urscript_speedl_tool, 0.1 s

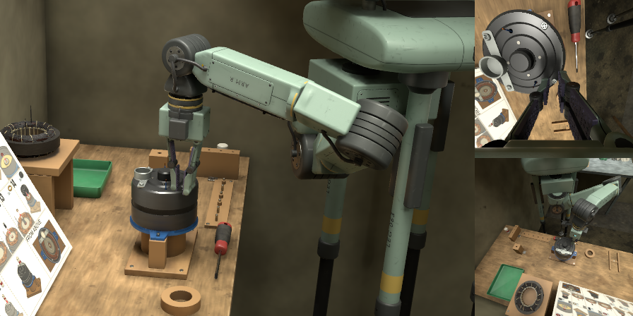R -69 587 1381, 0 100 0, 97 0 -23, 14. Base. Camera 768, 2 36 93, 100 -6 0

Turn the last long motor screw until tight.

speedl(in_tool([0.003, 0.011, 0.000, 0.00, 0.00, -2.20]), a=5)
rq_move(225)
set_base([0.000, 0.000, 0.00])
